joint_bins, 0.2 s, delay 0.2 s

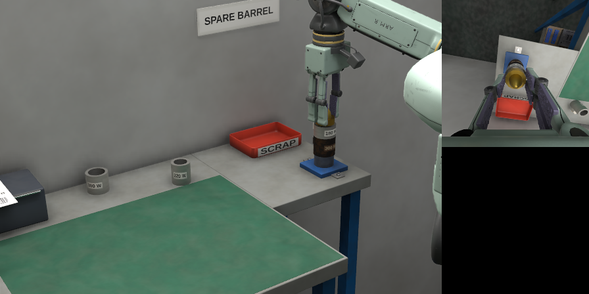R joints 58 106 -74 80 -76 108 -165, 757 -150 132, 0 0 -100, -21 98 0, 39. Torso joints 549. Base. Camera -351 740 668, 80 -46 -40, -51 -86 -3

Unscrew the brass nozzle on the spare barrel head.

128 128 128 128 128 128 129 104 128 128 128 128
